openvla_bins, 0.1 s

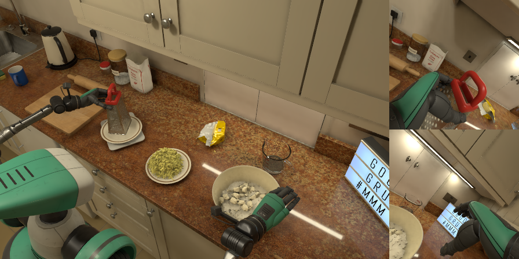R 245 227 953, 49 22 84, 53 -84 -8, 89, tips 15 -5 125, 21 99 126, 4 99 125, -12 100 122, -28 100 105. L -363 -126 1406, 94 30 13, -12 70 -71, 75, tips 15 -1 125, 21 -94 128, 3 -89 125, -12 -91 122, -27 -92 108. Camera 1082, -4 -71 -70

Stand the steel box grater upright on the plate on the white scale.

128 128 128 128 128 128 238 128 128 128 128 128 128 128 128 128 128 128 128 128 128 128 128 131 131 128 128 128 161 128 128 128 128 128 128 128 128 128 128 128 128 128 128 128
